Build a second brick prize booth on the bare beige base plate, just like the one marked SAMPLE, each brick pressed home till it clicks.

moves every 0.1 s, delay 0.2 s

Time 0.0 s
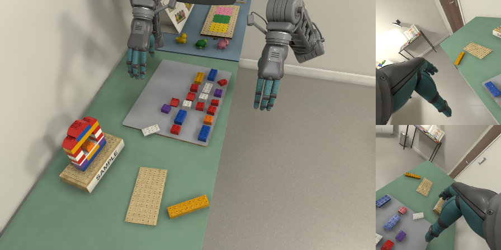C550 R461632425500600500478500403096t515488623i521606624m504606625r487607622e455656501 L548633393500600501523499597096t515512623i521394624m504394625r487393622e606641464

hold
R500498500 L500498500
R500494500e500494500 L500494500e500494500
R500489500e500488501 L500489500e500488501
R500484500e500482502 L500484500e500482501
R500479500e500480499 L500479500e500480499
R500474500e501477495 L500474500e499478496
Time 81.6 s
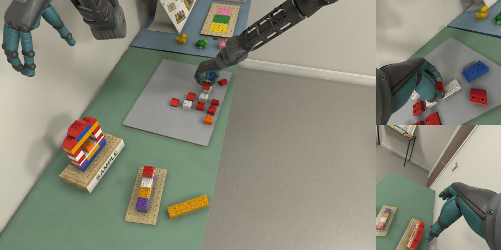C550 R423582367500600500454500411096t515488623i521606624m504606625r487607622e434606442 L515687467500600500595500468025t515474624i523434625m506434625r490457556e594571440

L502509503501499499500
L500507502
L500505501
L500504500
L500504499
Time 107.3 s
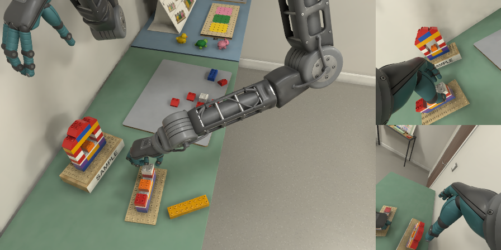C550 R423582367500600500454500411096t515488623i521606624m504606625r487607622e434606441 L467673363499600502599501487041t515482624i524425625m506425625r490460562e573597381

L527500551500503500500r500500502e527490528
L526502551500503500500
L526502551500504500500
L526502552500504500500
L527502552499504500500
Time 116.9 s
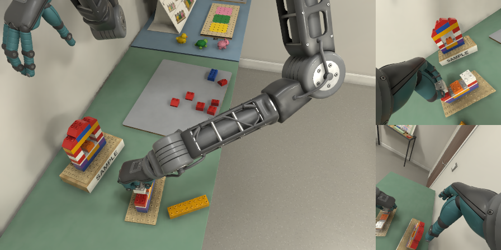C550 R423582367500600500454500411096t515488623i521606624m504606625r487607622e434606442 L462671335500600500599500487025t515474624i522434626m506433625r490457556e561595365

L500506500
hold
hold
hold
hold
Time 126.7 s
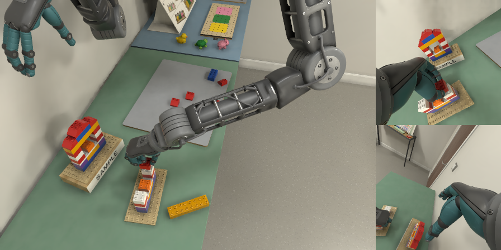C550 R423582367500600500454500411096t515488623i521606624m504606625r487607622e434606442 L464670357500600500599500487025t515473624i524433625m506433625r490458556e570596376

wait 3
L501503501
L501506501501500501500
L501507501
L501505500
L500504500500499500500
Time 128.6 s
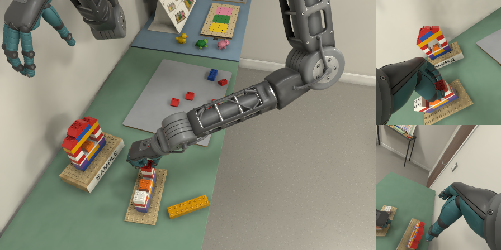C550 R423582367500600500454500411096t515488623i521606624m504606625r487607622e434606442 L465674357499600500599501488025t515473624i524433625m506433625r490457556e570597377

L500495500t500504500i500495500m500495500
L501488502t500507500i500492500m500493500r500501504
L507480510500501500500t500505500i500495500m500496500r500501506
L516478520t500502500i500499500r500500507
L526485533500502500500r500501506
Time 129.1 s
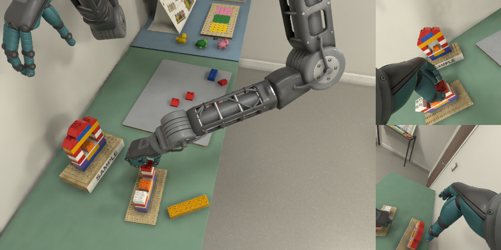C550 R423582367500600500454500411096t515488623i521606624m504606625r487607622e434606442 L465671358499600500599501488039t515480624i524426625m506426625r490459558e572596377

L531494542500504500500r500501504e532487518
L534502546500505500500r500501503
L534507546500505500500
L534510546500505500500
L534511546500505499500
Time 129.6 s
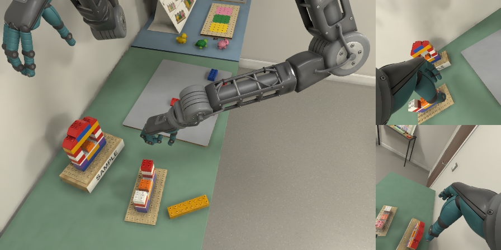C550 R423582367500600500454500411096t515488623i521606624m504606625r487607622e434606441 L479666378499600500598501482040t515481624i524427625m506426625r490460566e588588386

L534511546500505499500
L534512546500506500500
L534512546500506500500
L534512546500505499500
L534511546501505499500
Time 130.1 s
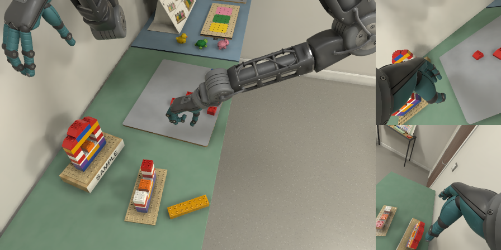C550 R423582367500600500454500411096t515488623i521606624m504606625r487607622e434606441 L496671402499600500596501473040t515481624i524427625m506426625r490460566e599580394

L533511545500505500500
L533512543500505500500
L531514543500504500500
L526516535
L518518525500501500500
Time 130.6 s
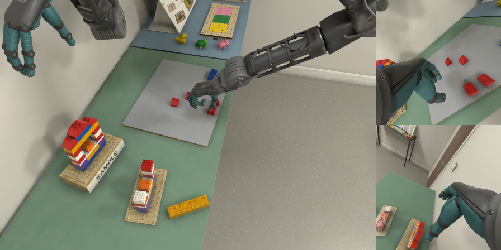C550 R423582367500600500454500411096t515488623i521606624m504606625r487607622e434606441 L512677424500600500594500465040t515481624i524427625m506426625r490460566e604574401

L510517513
L503513504
L500507500
hold
hold
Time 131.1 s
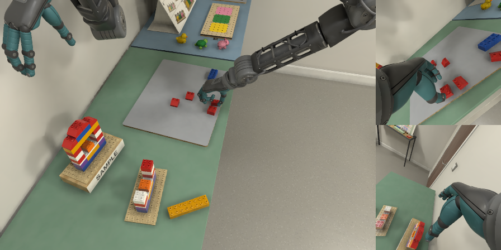C550 R423582367500600500454500411096t515488623i521606624m504606625r487607622e434606442 L520685436500600500593500463039t515481624i524427625m506426625r490460566e603574408

L500504499
L500509499
L500515499
L500517499
L500514499
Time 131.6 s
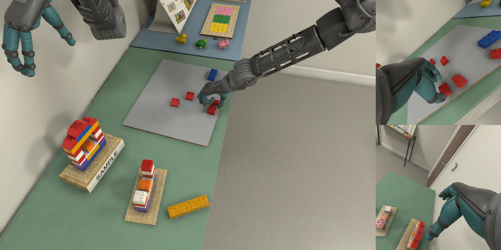C550 R423582367500600500454500411096t515488623i521606624m504606625r487607622e434606442 L520689435500600500593500463039t515481624i524427625m506426625r490460566e602577407

L500509500t500495500i500504500m500505500
L501505500
L500503500m500505500
L500501500t500496500i500504500m500505500
Lm500505500
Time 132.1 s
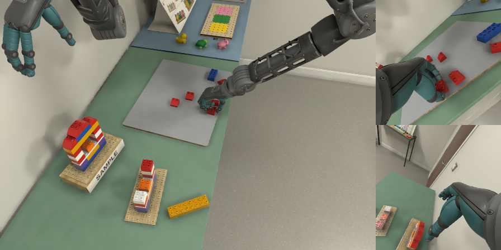C550 R423582367500600500454500411096t515488623i521606624m504606625r487607622e434606442 L520693435500600500593500463031t515476624i524430625m506430625r490460566e600579406

Lt500501500i500504500m501500500
Lt501492499i499502500m500503499
Lt502476493i499509498m500510496r500499498
L500499500t504462485i498516495m499518493r500500497
L500495500t505461482i498519493m499520491
L500488499t505461482i497521492m499522490r500500497
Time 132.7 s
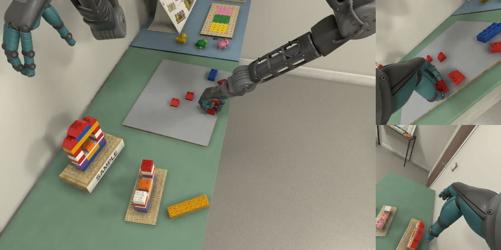C550 R423582367500600500454500411096t515488623i521606624m504606625r487607622e434606442 L520693435500600500593500463026t515474624i524432625m507432625r490460565e600579406

L498480496r500500497
L494474490500500499500e510488499
L485475477500499500500r500500497e506493491
L478480464500498500500
L473485456500497500500
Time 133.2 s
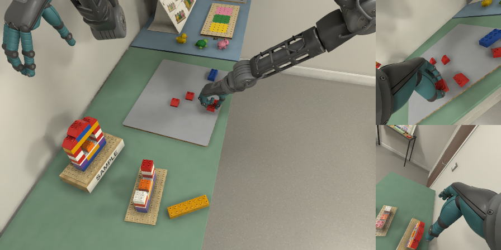C550 R424582367500600500454500411096t515488623i521606624m504606625r487607622e434606441 L518684432500600500593500463025t515473624i524433625m508433625r490460561e603575405

L472487455500497500500r500499498
L472488455500497500500
L472489454500496500500
L472490454500496500500i497520493r500499499
L472490455500496500500
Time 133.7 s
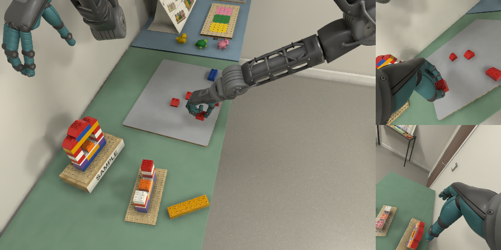C550 R423582367500600500454500411096t515488623i521606624m504606625r487607622e434606441 L506678412500600500594500467025t515473624i524433625m508433625r490459558e601577394

L472489455500496500500
L472489455500496501500m497522490r499499499
L472489454500497501500e483510483
L472489454500497500500
L472489455500496500500
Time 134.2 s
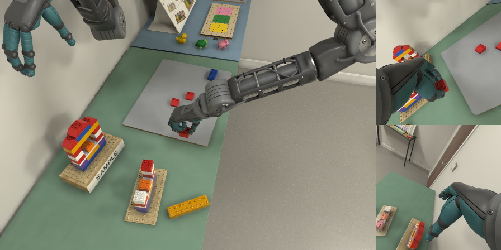C550 R423582367500600500454500411096t515488623i521606624m504606625r487607622e434606441 L491672385500600500597500475025t515473624i523433625m508433625r490457556e592583381

L472490454500496500500
L472489454500496500500
L472489454500496500500
L473491455500496500500
L473493455499496500500
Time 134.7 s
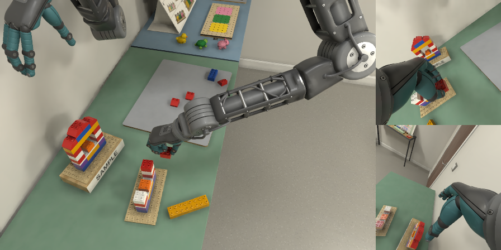C550 R423582367500600500454500411096t515488623i521606624m504606625r487607622e434606441 L478667363500600500598500480025t515473624i523433625m507433625r489457556e583588373

L473497456499497500500
L474502458500498501500
L480510468
L487517479
L495517491
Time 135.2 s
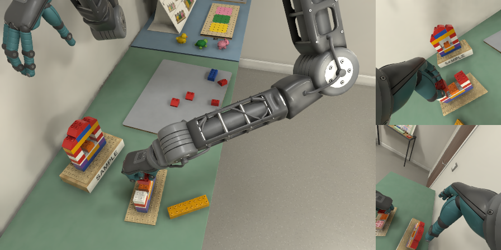C550 R423582367500600500454500411096t515488623i521606624m504606625r487607622e434606441 L463665337500600501599500486025t515473624i523433625m507433625r489457556e565592363

L499513497
hold
L500502500
L500500500
hold
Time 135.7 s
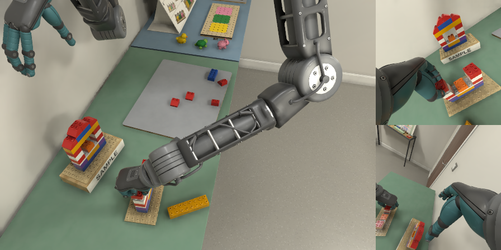C550 R423582367500600500454500411096t515488623i521606624m504606625r487607622e434606441 L461671333500600500599500486025t515473624i523433625m507433625r489457556e562594362

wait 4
L501502499
L502504499
L501504499
L500503500499500499500
L500502500
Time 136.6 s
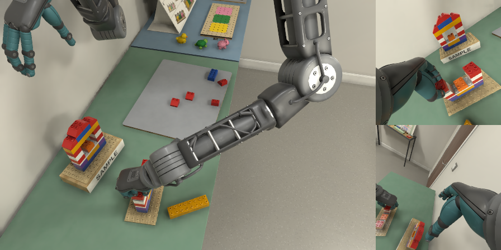C550 R423582367500600500454500411096t515488623i521606624m504606625r487607622e434606441 L462672333500600500599500486025t515473624i523433625m507433625r489457556e561594363

L500503501500500500500
L501506501
L502508502
L503510502
L503510502
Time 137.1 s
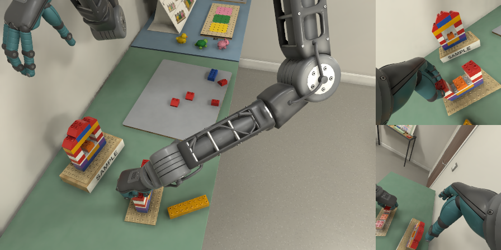C550 R424582366500600500454500411096t515488623i521606624m504606625r487607622e434606441 L462674333500600500599500486025t515473624i523433625m507433625r489457556e561594363

hold
hold
L502504501t502479493i500510497m498511496
L500501500t500499500i500500501m500501500
L500501500t500502500i500498500m500498500
L500500500t500503500i499496500m501496500
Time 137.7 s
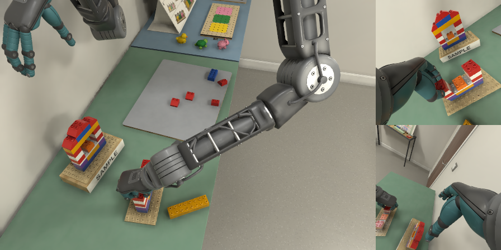C550 R423582367500600500454500411096t515488623i521606624m504606625r487607622e434606441 L462674333500600500599500486027t515474624i524433625m506433625r489457556e561594363

L501495500t500507500i500493500m500493500r500501502
L501489500t500507500i500493500m500493500r501502506
L506480500500504500500t500504500i500498500m499497500r501503507
L512476500500509500500i500501500r501502506
L519481499500514500500t500499500r500500504
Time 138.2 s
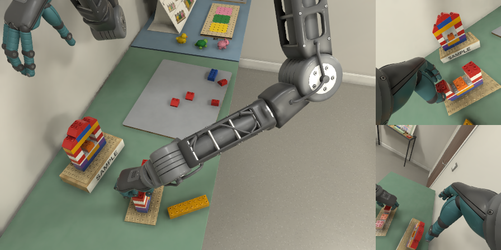C550 R423582367500600500454500411096t515488623i521606624m504606625r487607622e434606441 L463670333500600500599500484042t515482624i523425625m507425625r490459561e563593362

L522490500500517500500m500501500r500500503
L524498501500518500500
L524501501500518500500
L525504500501519500500
L524505500501519499500
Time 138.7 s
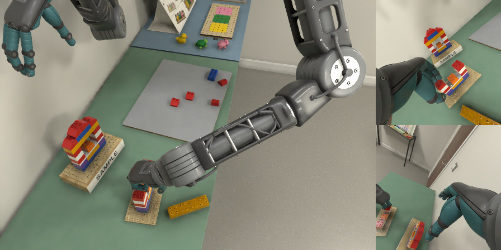C550 R423582367500600500454500411096t515488623i521606624m504606625r487607622e434606441 L474665334500600499590500457039t515481624i523427625m506426625r490460566e570587358

L524507500500518499500
L524509500500518499500
L523511500500518500500
L521512500500519500500
L519515501500519499500
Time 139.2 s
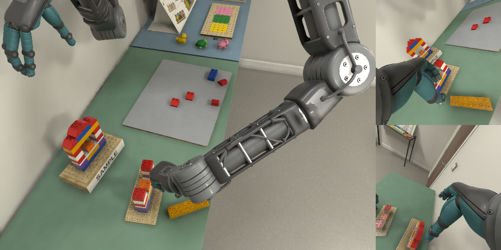C550 R424582367500600500454500411096t515488623i521606624m504606625r487607622e434606441 L486668334500600500573500431039t515481624i523427625m506426625r490460566e571585356

L517518500500518499500
L514521501500518499500
L512523500500518499500
L508526500500514500500
L505527500500510500500
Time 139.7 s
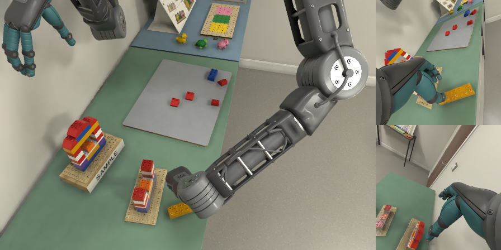C550 R424582367500600500454500411096t515488623i521606624m504606625r487607622e434606441 L495678334500600500543500410039t515481624i523427625m506426625r490460566e565586354

L503522500
L501514500
L501506500
hold
hold
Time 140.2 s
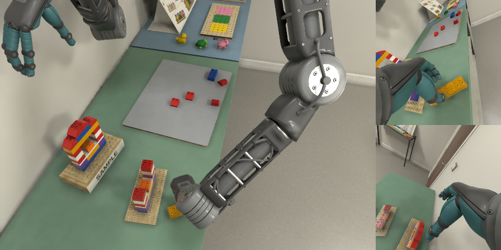C550 R423582367500600500454500411096t515488623i521606624m504606625r487607622e434606441 L497688334500600500535500406039t515481624i523427625m506426625r490460566e559589355

hold
L500505499
L501510499
L501514500
L501517500
L500514500
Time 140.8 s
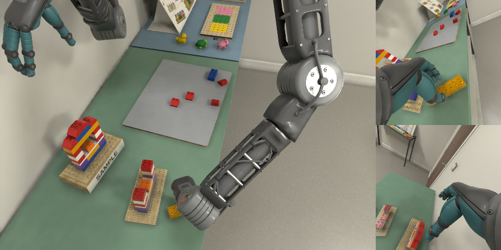C550 R423582367500600500454500411096t515488623i521606624m504606625r487607622e434606441 L497690334500600500535500406039t515481624i523427625m506426625r490460566e556590355

L499509500t500496500i500505500m500505500
L500505499
Lt500496500i500505500
Lt500496500i500505500m500505500
Li500505500
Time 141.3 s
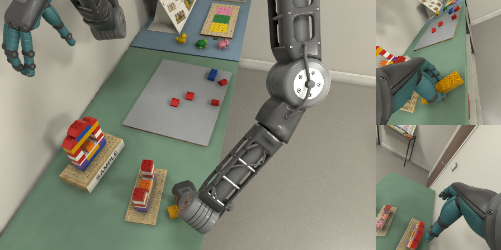C550 R423582367500600500454500411096t515488623i521606624m504606625r487607622e434606441 L497696334500600500535500406032t515478624i523431625m506430625r490460566e553592356

Lt500501500i500501500m500505500
Lt501492499i500504499m500503499
Lt502475493i499511496m499509496r500499498
L500495500t504461485i498518494m499515493r500500497
L500487500t504460482i497520492m499518491
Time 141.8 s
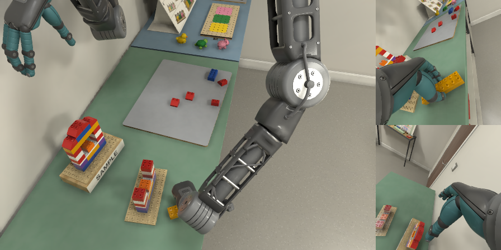C550 R423582367500600500454500411096t515488623i521606624m504606625r487607622e434606441 L497696334500600500535500406028t515477624i524434626m506434625r490460566e553592356

L500476500500498500500t505460482i497522492m499519491r500500497
L499467501500494500500m499520491r500500497
L496466502500488500500
L494470502501484500500r500500497
L491474503501482500500
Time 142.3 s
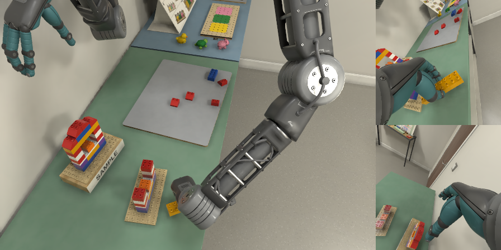C550 R423582367500600500454500411096t515488623i521606624m504606625r487607622e434606441 L497687334500600499539499408025t515474624i523434625m505434625r490460561e560589355

L488476504500481500500e520491502
L485478506500481501500t504461482r500499498
L483480506501481501500
L481483507501481501500
L479485507500481500500r500499499
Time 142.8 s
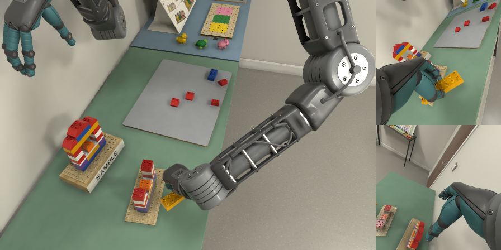C550 R423582367500600500454500411096t515488623i521606624m504606625r487607622e434606442 L491672336500600500568499427025t515474624i523434625m505434625r490459558e573585358

L478488508500481500500
L477490508500481500500
L476491508500481501500r499499499
L475491508500481501500
L475492509500481500500
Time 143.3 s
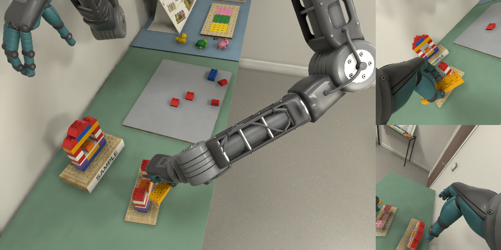C550 R423582367500600500454500411096t515488623i521606624m504606625r487607622e434606442 L481665339501600500587499452025t515474624i523434625m505434625r490458556e575585360

L474494509500482500500
L474499510500485501500
L476504509500489501500
L485509506
L494510502
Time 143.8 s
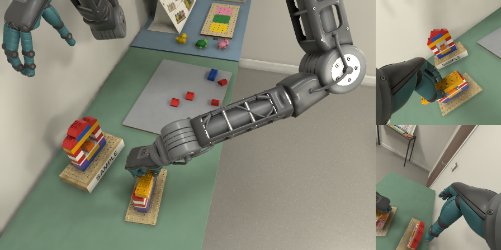C550 R423582367500600500454500411096t515488623i521606624m504606625r487607622e434606441 L466663344500600500599500484025t515474624i523434625m505434625r489457556e570592365

L500507499
hold
hold
hold
hold
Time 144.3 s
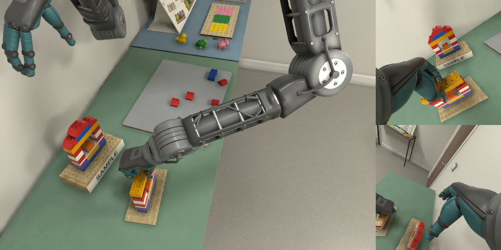C550 R423582367500600500454500411096t515488623i521606624m504606625r487607622e434606441 L463666345500600500599500486025t515474624i523434625m505434625r489457556e568593366

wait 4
L500502501
L500504502501499499500
L500504502
L500504501
L500503500t503461482
L500503500
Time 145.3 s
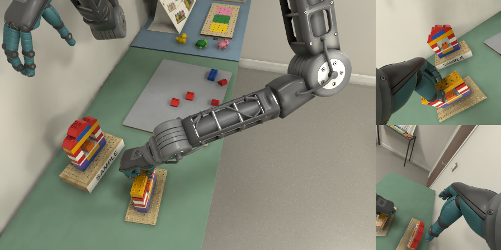C550 R423582367500600500454500411096t515488623i521606624m504606625r487607622e434606442 L463667345501600501599499487025t515474624i523434625m505434625r489457556e568593366

L501504500
L502506501
L502508501
L503510502
L504512502
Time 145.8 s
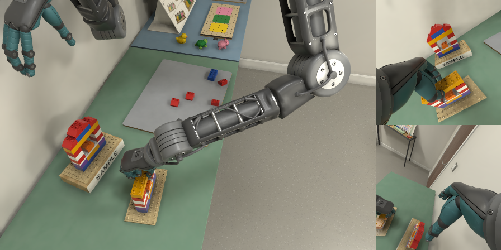C550 R423582367500600500454500411096t515488623i521606624m504606625r487607622e434606442 L463668346500600501599500487025t515474624i523434625m505434625r489457556e567593367

L505513502t505460482
L504513503
hold
hold
L502506501t503469489i498517495m500515494
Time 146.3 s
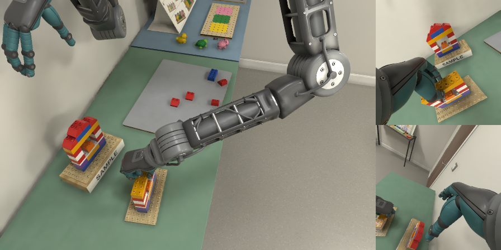C550 R423582366500600500454500411096t515488623i521606624m504606625r487607622e434606442 L463669346500600501599500487025t515474624i523434625m505434624r489457556e567594367

L500501500t501489498i499506499m500505499
L500501500t500501500i500499500m500499500
L500500500t500503500i500497500m500497500
L501496500t500504500i500495500m500495500
L501489501t500506500i500492500m500492500r500502504
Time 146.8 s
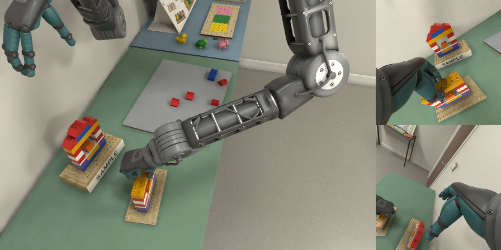C550 R423582367500600500454500411096t515488623i521606624m504606625r487607622e434606441 L463669346501600501599499487028t515477624i523433626m505433625r489457556e567594367

L504481509t500504500i500495500m500494500r500501505
L508477520t500501500m501498500r501501505
L515482534500501500500r501501506
L520491544
L522499550500502500500r500501504
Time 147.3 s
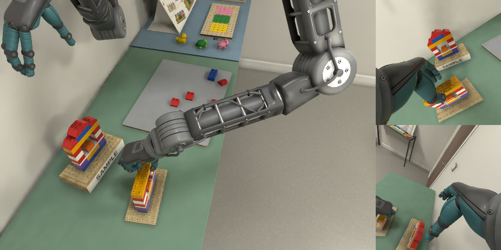C550 R423582367500600500454500411096t515488623i521606624m504606625r487607622e434606441 L465661351501600501599500487040t515481624i523426626m506426625r490458561e574591369

L522503551500502500500
L522506550500502500500
L522508550500503500500r500500501
L522509550
L522508550500502500500
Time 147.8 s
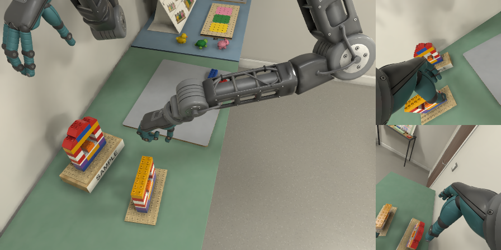C550 R423582367500600500454500411096t515488623i521606624m504606625r487607622e434606441 L476661377501600501599500484039t515481624i523426626m506427625r490460565e586588380

L522508550500503500500
L522508549
L522508549500502500500
L522509550500502500500
L522509550500503500500
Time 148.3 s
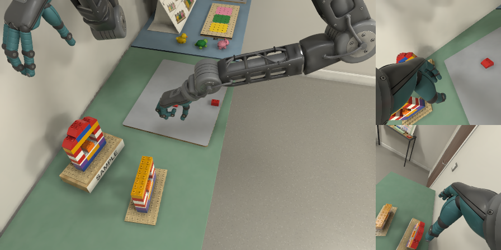C550 R423582367500600500454500411096t515488623i521606624m504606625r487607622e434606441 L487665404500600500598500480039t515481624i523426626m506427625r490460566e595584394

L522509550500503499500
L522508550500502499500
L522508550500502500500
L523508549500503500500
L523508549
